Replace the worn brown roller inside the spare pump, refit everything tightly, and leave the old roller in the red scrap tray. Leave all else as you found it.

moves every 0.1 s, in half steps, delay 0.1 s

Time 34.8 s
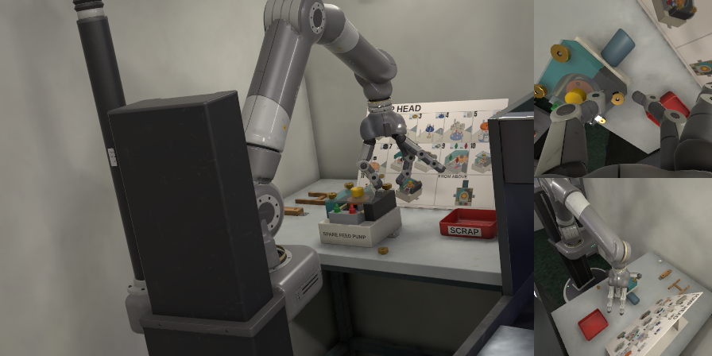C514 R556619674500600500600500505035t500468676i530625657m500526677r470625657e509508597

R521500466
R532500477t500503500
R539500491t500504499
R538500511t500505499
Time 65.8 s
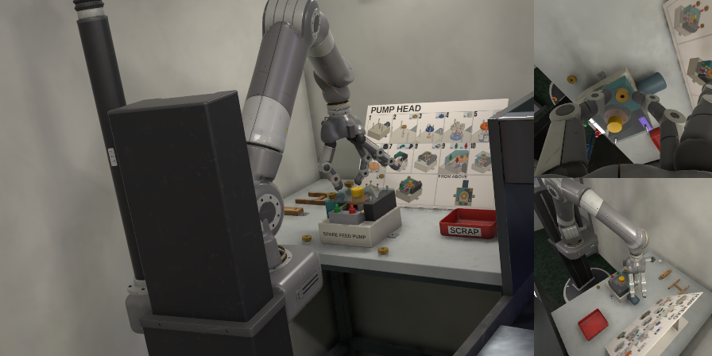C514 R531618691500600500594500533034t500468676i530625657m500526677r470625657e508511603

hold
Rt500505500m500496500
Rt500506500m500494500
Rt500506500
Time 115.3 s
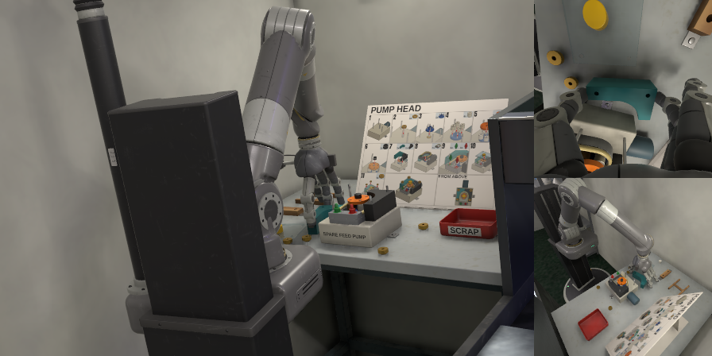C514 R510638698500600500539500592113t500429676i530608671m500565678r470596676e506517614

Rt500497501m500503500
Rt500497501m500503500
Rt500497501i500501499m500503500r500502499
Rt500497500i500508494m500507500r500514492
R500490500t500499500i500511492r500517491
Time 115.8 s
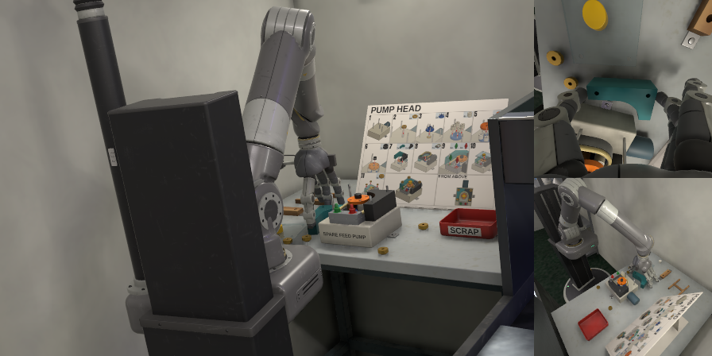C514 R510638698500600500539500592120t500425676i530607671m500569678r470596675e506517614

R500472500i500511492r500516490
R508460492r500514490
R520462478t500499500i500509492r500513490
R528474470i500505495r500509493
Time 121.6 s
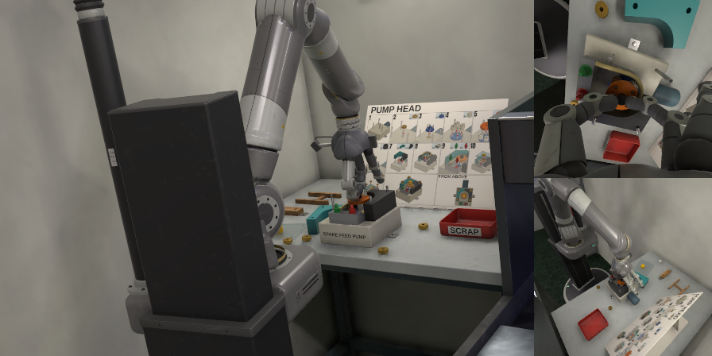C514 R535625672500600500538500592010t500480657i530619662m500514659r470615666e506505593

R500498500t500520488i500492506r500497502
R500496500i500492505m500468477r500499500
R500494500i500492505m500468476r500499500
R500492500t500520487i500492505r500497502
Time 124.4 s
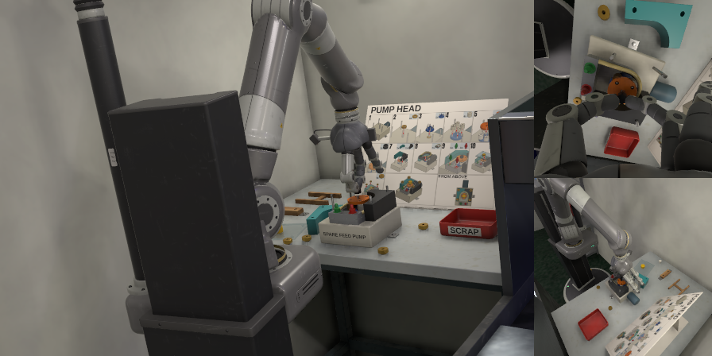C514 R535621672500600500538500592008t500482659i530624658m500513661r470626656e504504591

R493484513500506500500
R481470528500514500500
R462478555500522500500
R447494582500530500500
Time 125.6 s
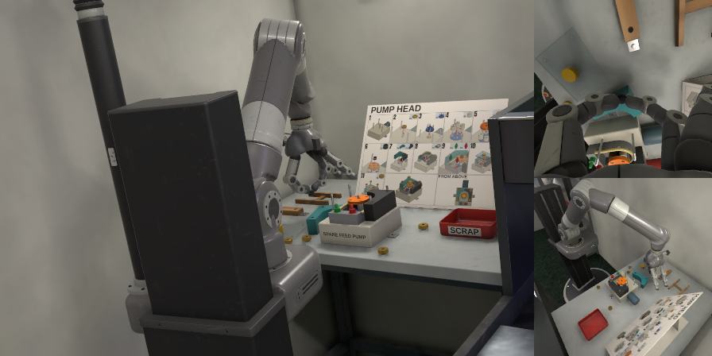C514 R505633716500600499586501551008t500482659i530625657m500513661r470626656e500524626

R490570514504522501500
R497558505504518501500
R500544500502510500500
R500532500
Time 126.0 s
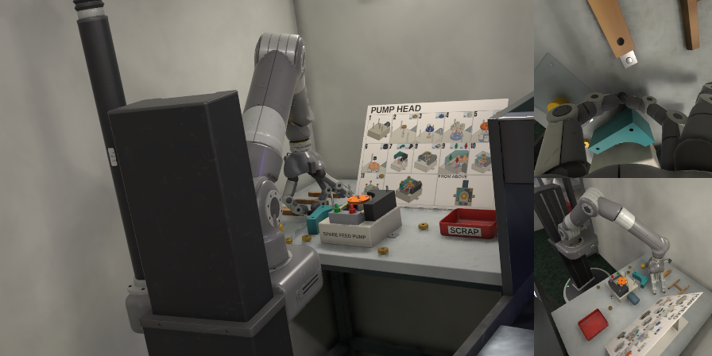C514 R504646718500600500592501538008t500482659i530625657m500513661r470626656e500530632

R500518498
hold
hold
hold
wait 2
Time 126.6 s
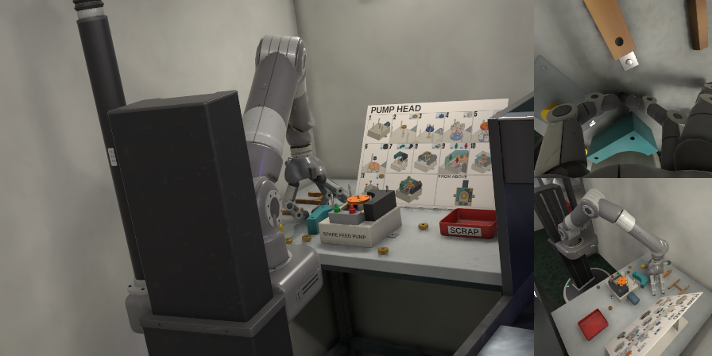C514 R504648718499600500592501538008t500482659i530625657m500514661r470626656e500531632

hold
Rt500512493m500480489
Rt500501500m500499500
Rt500498500m500501500
Rt500497500m500503500
Rt500495500m500504500
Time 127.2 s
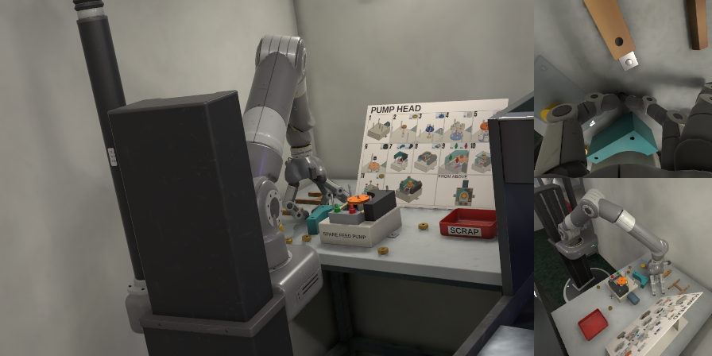C514 R504648718499600500592501538009t500481658i530625657m500514661r470626656e500531632

Rt500492500m500510500
R500500500t500483499m500519499r500499501
Rt500481503m500521502
Rt500487502m500514502
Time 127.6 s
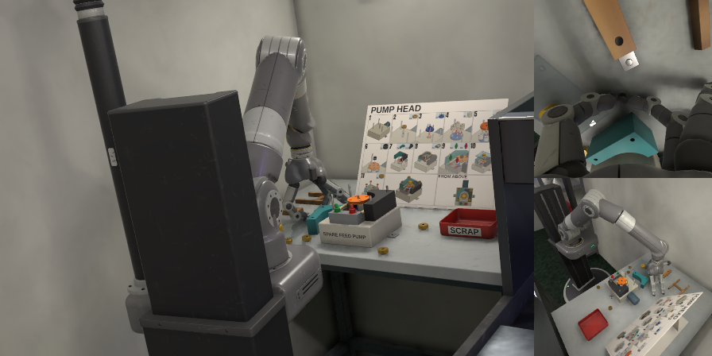C514 R504648718499600500592501539039t500468659i530625657m500530661r470626656e500531632

hold
hold
hold
hold
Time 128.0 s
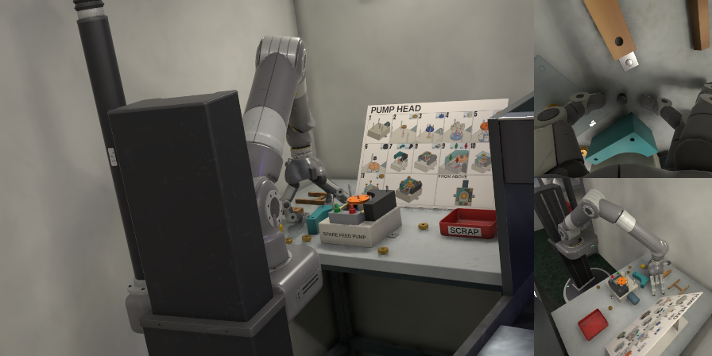C514 R504648718499600500592501539052t500461660i530625657m500536663r470625656e500531632

hold
R500488500
R500464498
R504438493e500474475
R510418484e500462465
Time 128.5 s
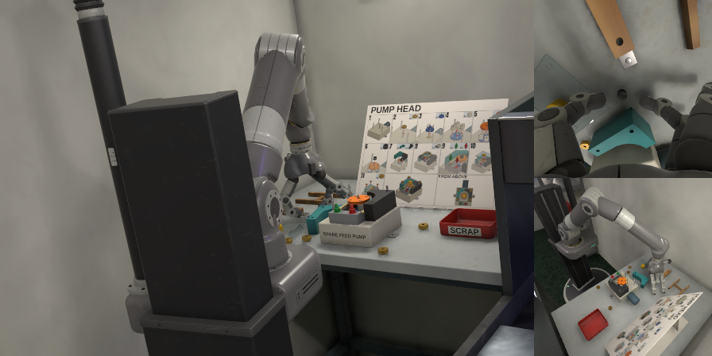C514 R504641717500600500592500539052t500461660i530625657m500536663r470625656e500527629

R521414472500480500500e504456456
R528426459500444500500e515458448
R535442449500420500500e522464444
R539456441498414500500e524466442
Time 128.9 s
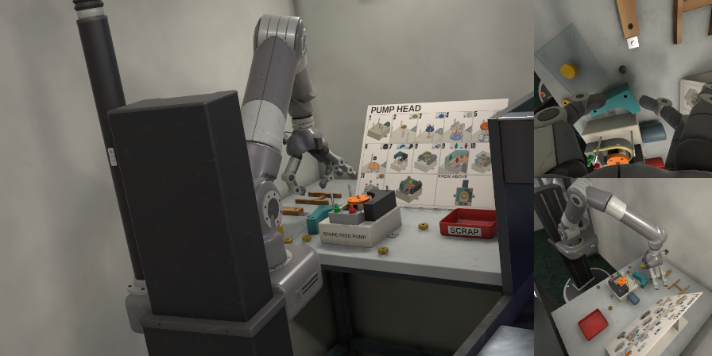C514 R510624709500600501572499569052t500461660i530625657m500536663r470625656e502518617

R542468436498412500500
R545480431498412500500
R548488429498414500500
R548492427498438501500
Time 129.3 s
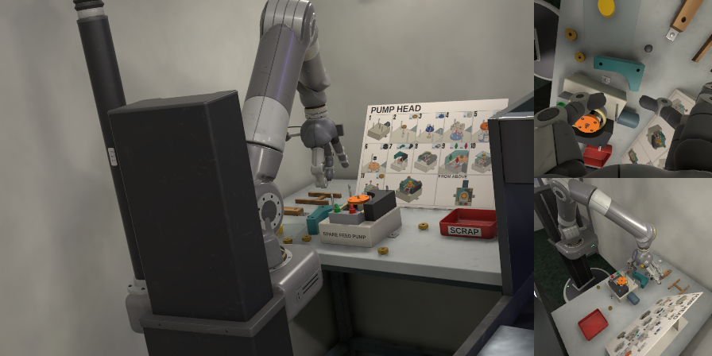C514 R520619694501600501512499599052t500461660i530625657m500536663r470625656e507511604

R550496421498472501500
R549500425
R542500434
R535506449
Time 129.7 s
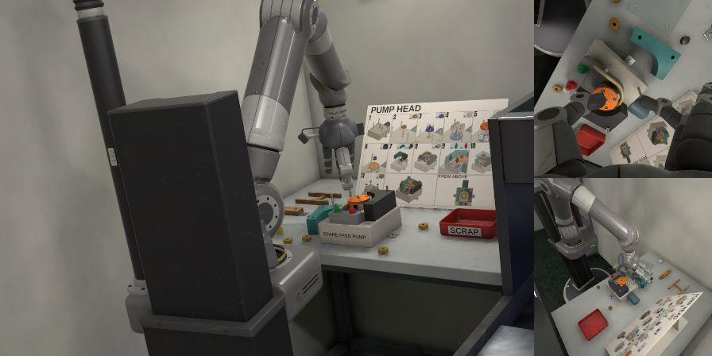C514 R531619678500600500499500600052t500461660i530625657m500536663r470625656e507505593

R526512461
R516512477
hold
R500500498
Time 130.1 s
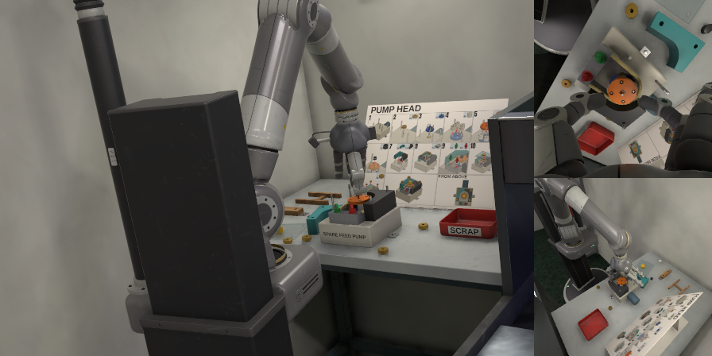C514 R534621672500600500500500600052t500461660i530625657m500536663r470625656e507505590

hold
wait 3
R501514502
R501526502
R501526502
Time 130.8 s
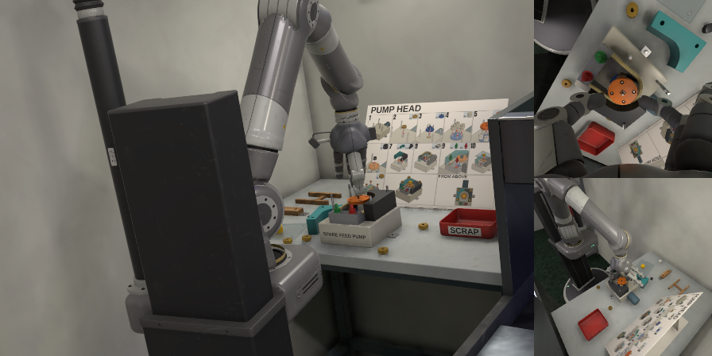C514 R534623672500600500500500600052t500461660i530625657m500536663r470625656e508506591

R500518500
R500510498502500500500
R500504500
hold
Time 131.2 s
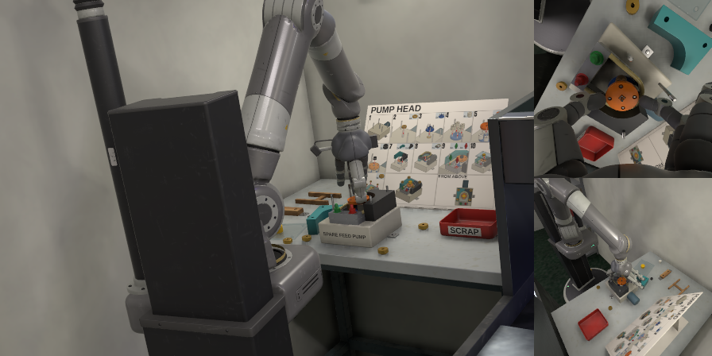C514 R535626672500600500500500600052t500461660i530625657m500536663r470625656e509506592

hold
Rt500506497m500496497
Rm500495497
Rt500506498m500495498
Rt500499501m500495500
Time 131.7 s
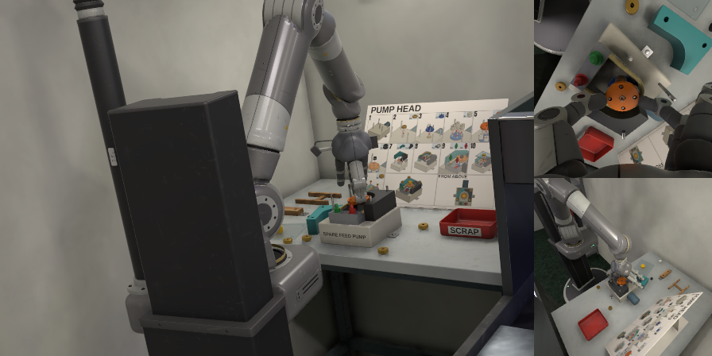C514 R535626672500600500500500600046t500464659i530625657m500534661r470625656e509506592

Rt500500501i500499501m500497499r500499501
Rt500502500i500496503m500494497r500495504
Rt500505499i500492507m500492497r500493506
Rt500506498i500492507r500493506
Rt500507497i500492506r500492506
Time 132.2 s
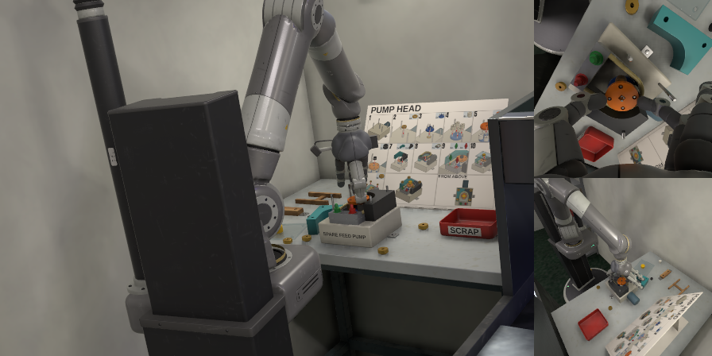C514 R535626672500600500500500600047t500462660i530620661m500532660r470620661e509506592

Ri500492506r500492506
Ri500492506m500492497r500492506
Rt500506497i500503497r500505496
Ri500504497r500505496
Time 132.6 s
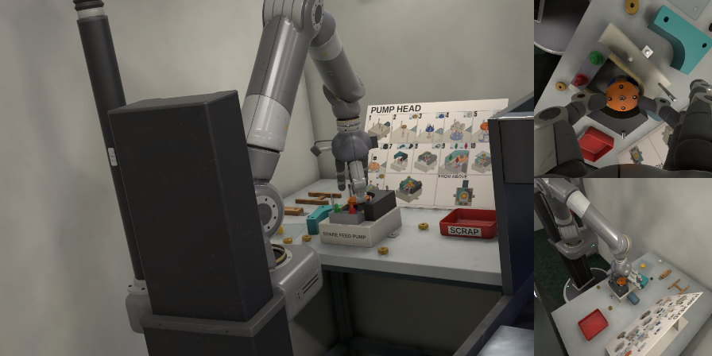C514 R535626672500600500500500600047t500463660i530612668m500533661r470612667e509506592

Ri500502499r500505496
Rr500505496
Rr500505496
Ri500502498r500505496
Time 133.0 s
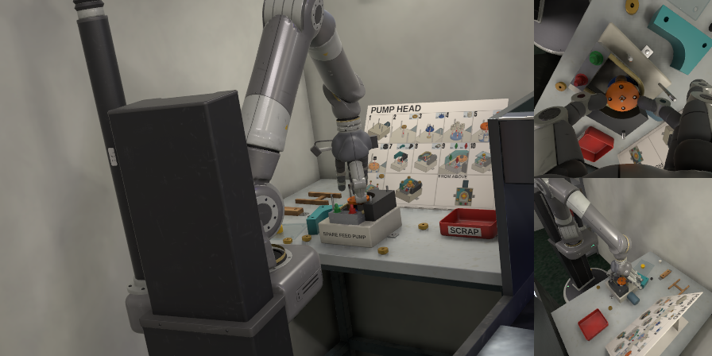C514 R535626672500600500500500600047t500463659i530613666m500533661r470619662e509506592

Ri500502498r500505496
hold
hold
hold
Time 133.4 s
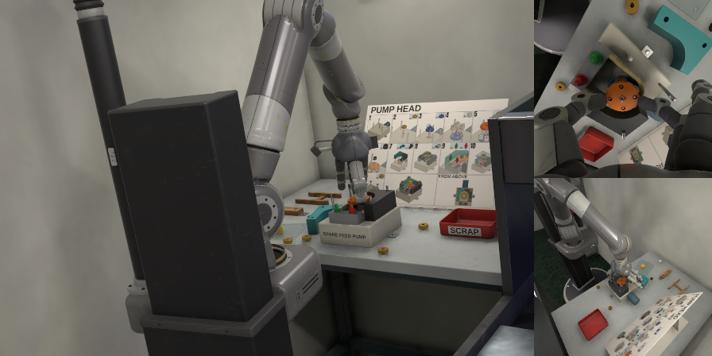C514 R535626672500600500500500600047t500463659i530615665m500533661r470625657e509506592

R500476500
R503450497
R510426486500492500500
R523418473500486500500
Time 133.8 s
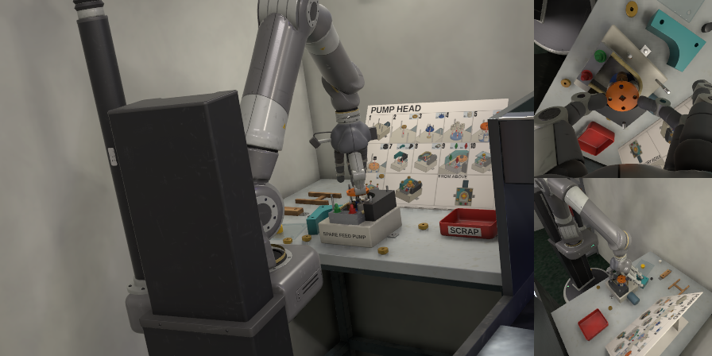C514 R536616671500600500497500600047t500463659i530615664m500533661r470625657e505503588

R543438449500482500500
R561466424498480500500
R572490414498482500500e498492458
R572506414500482502500
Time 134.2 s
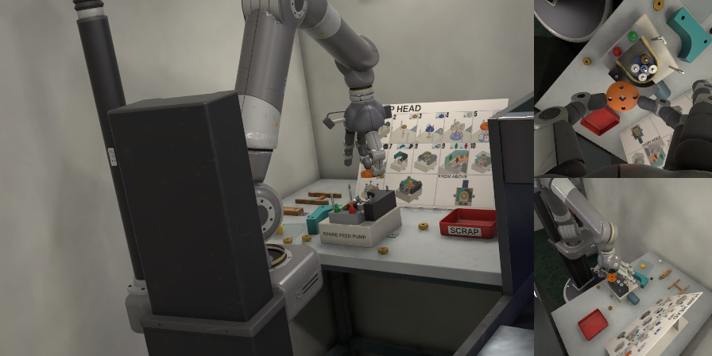C514 R548607656500600501483499599047t500463659i530615664m500533661r470625657e501500578

R572522414500482502500
R569536416498482500500
R562552422498482500500
R555566433500480498500
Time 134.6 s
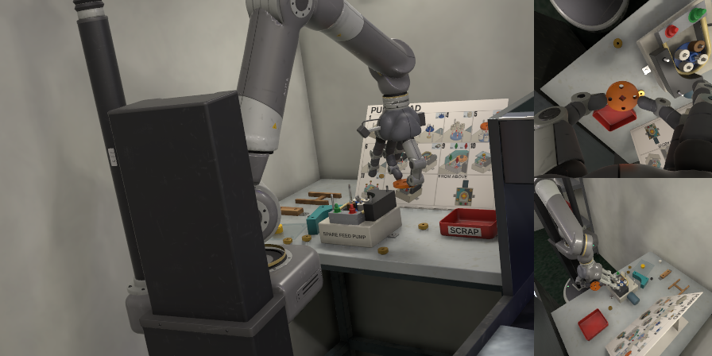C514 R563615638499600500469499595047t500463659i530615664m500533661r470625657e505500573

R546580447500482498500
R533588458498484500500
R521586474499484498500
R512578484500486498500
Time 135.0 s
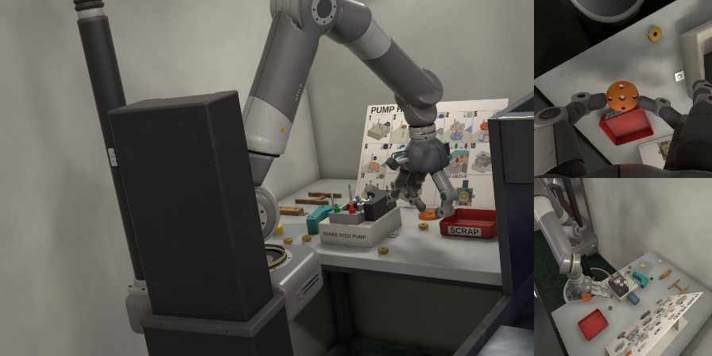C514 R571634628499600500456500590047t500463659i530615664m500533661r470625657e517505572

R506564493500488498500
R502554499500492498500
R500540500500496498500
R498528500
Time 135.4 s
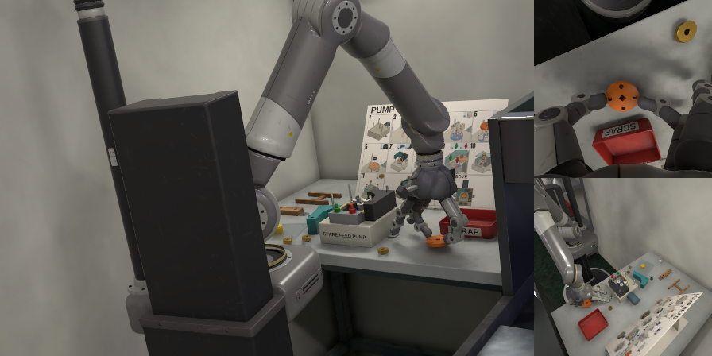C514 R572647627500600500450500587047t500463659i530615664m500533661r470625657e524510574

R498514500
R500504500500500500500
hold
hold
hold
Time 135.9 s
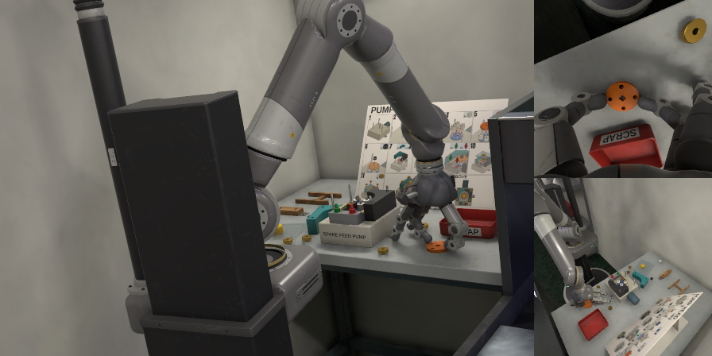C514 R572648627500600500450500587047t500463659i530618663m500533661r470625657e525510574

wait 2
Rt500503499i500503498m500496499r500501499
Rt500500499i500501500m500499500r500501500
Rt500499501i500499500m500502500
Rt500498504m500502501
Rt500498504
hold
Ri500501500
Rm500501500
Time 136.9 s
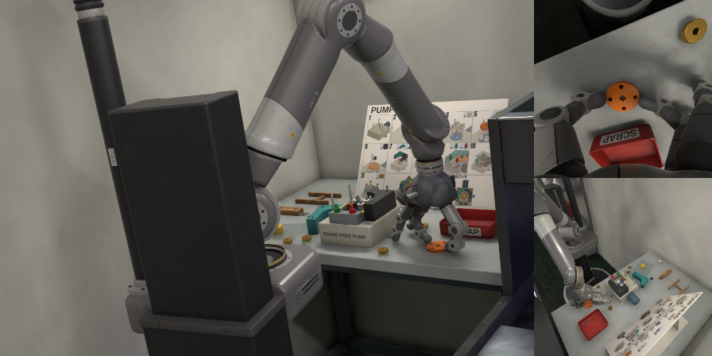C514 R572648627500600500450500587051t500461663i530615664m500535661r470625657e525510574

R500488500500504500500
R500470500500510500500t500500499
R500446502500520500500t500501498i500503498m500501502
R495428505500532500500i500506495
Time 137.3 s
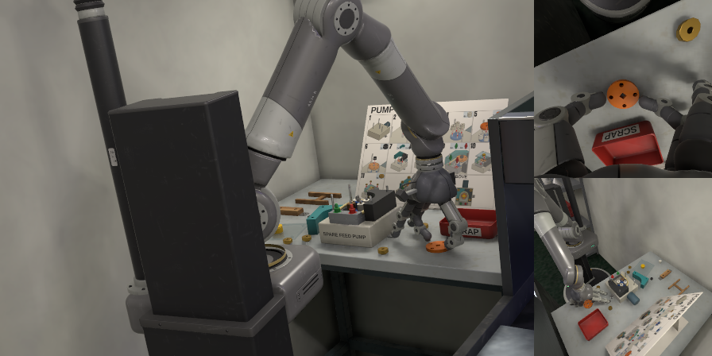C514 R572644627500600500455500590051t500461663i530616664m500536661r470625657e521508574

R489424512500538500500i500507494
R483430519500540502500t500500499
R477450525500534502500i500505496
R472472530500528500500e481492504
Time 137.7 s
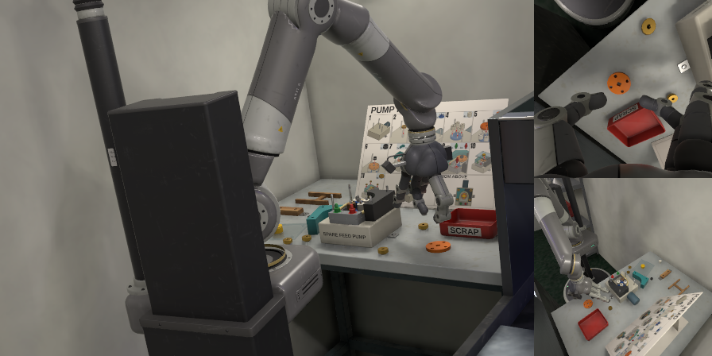C514 R569628630500600501483500599051t500462661i530619662m500537663r470625657e510502574

R476488525500520500500i500505496
R489498510
hold
R500502500i500501499
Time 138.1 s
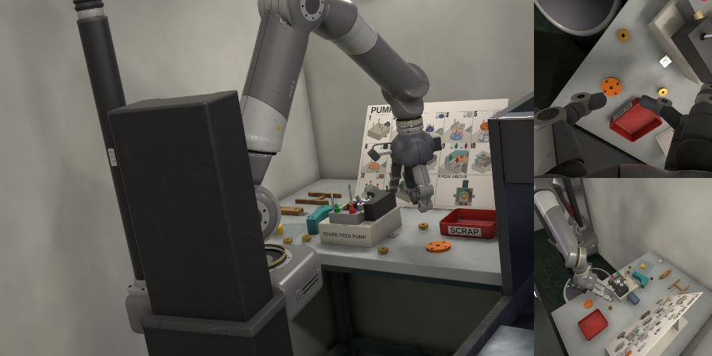C514 R565625634500600500495500600051t500462661i530624658m500537663r470625657e509502574

Ri500502498
R495488503t500508497i500502498m500492497
R489466510t500512498m500488497
R473460528t500511498
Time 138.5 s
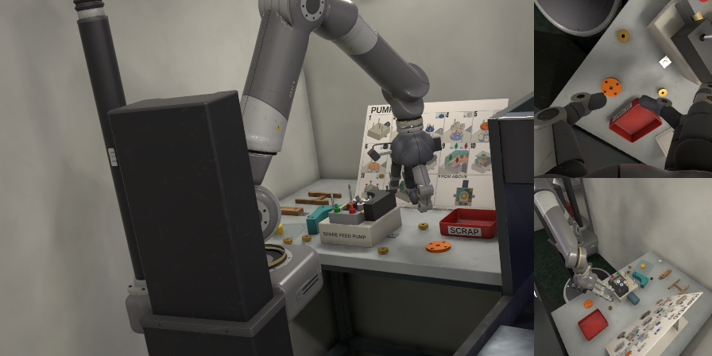C514 R565624635500600500494500600046t500464660i530623659m500533662r470625657e507501574

R448470555t500507499
R431486574t500507499m500494499
R423494582t500503499i500502498m500498499r500499501
R423498582t500503499i500500499m500496498r500496503
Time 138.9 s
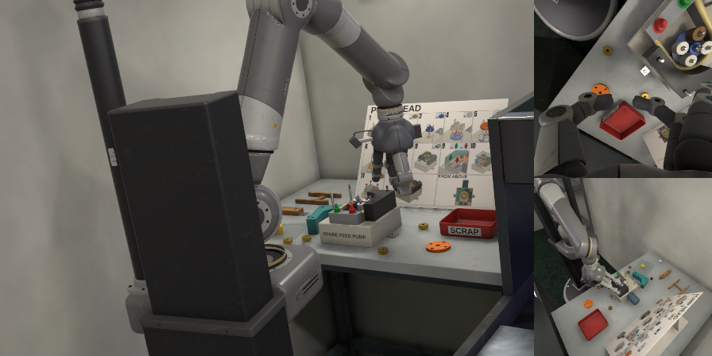C514 R552618648500600500494500600026t500474658i530622659m500524660r470625657e503500578

R426500579t500502500i500502498m500497500r500499500
R432500570t500499500m500497500r500499500
R440500560t500501501m500499501r500503498
R453504549t500501500m500498500r500501499
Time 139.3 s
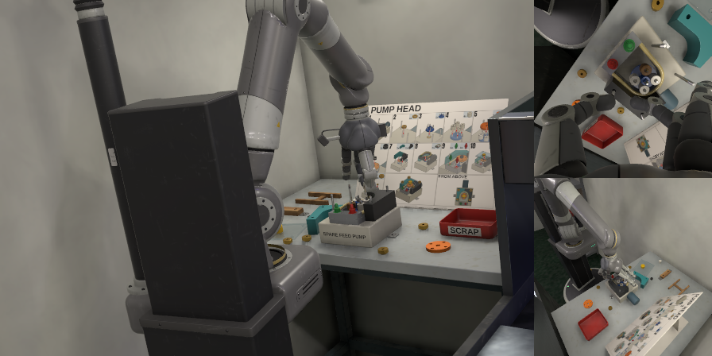C514 R536618664500600500494500600021t500476658i530620661m500520660r470623658e502502585

R466512537t500503499i500501499m500496498r500497503
R478514522t500501500i500505496m500500501r500499501
R492506508m500501501
Ri500505496
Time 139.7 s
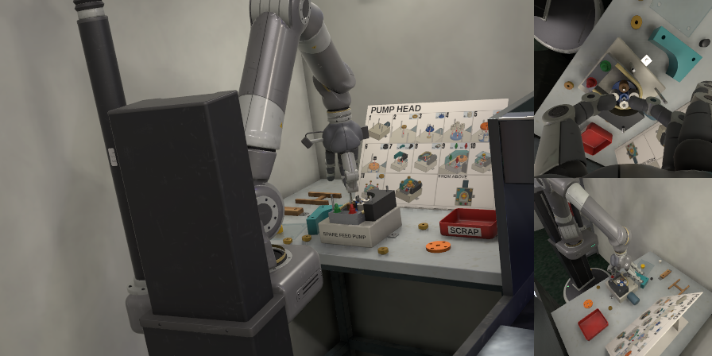C514 R529620671500600500494500600018t500477658i530621660m500519659r470620661e503503589

hold
R500500500m500501500
hold
hold
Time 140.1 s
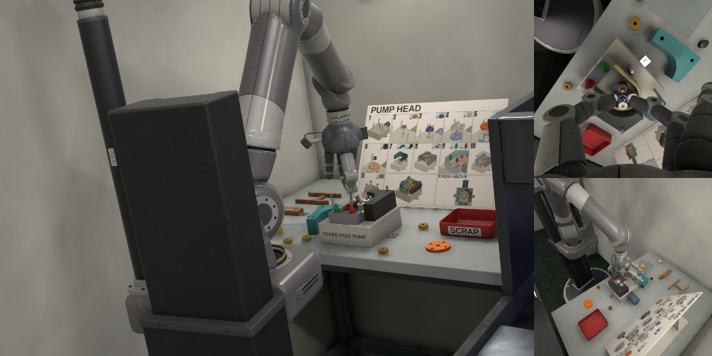C514 R529620671500600501494499600020t500477658i530625657m500521660r470624657e503503589

hold
R500514500
R500528500
R500534500
R500528500
